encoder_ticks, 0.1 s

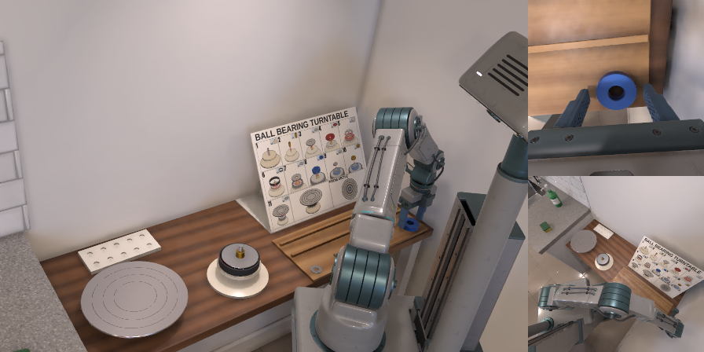R joints 103 58 -22 77 25 49 -78, -214 -558 36, -1 -1 -100, -80 -60 1, 73. Torso joints 536. Base. Camera 326 865 1060, -4 -84 -54, -99 -2 10
3220,2709,1795,2921,2328,2608,1158,73,536,0,0,2048

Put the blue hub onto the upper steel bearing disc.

3222,2717,1798,2920,2331,2599,1157,73,537,0,0,2048
